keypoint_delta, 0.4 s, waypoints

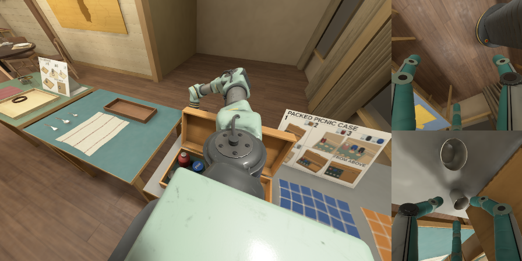R -27 594 572, -12 91 -40, -26 -41 -87, 60, tips 0 -38 146, 33 19 146, -33 19 147. L -327 284 -592, 0 100 0, 39 0 92, 142, tips 0 82 147, 71 -41 147, -71 -41 147. Base. Head -67 46. Camera 1481, 0 72 70, 100 0 0

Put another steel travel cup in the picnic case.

R490543475499499495501502503t500500500i500500500m500500500 L500500500 B500500500 E501500
